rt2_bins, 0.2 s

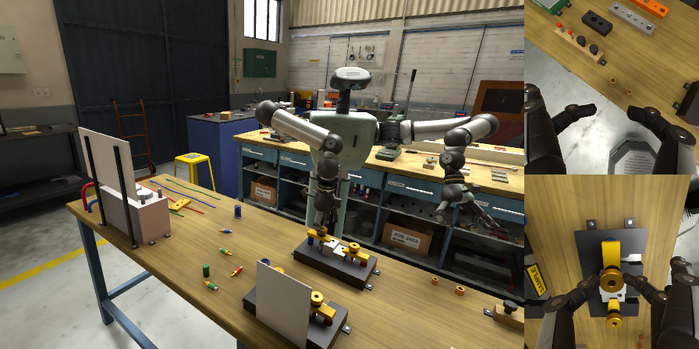R 551 -106 127, 1 0 -100, -88 47 -1, 29, tips 0 -24 144, 23 87 141, 0 22 146, -23 87 141. L 587 334 189, 57 2 -82, 4 -100 0, 39, tips 0 30 129, 23 -101 131, 0 -28 131, -23 -103 129. Base. Camera 1435 -231 655, -93 -11 -35, -12 99 2

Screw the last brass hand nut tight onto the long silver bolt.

0 128 128 128 128 129 43 226 128 127 129 128 126 129 128 130 129 128 126 129 128 128 128 128 128 128 174 128 128 128 128 128 128 128 128 128 128 128 128 128 128 128
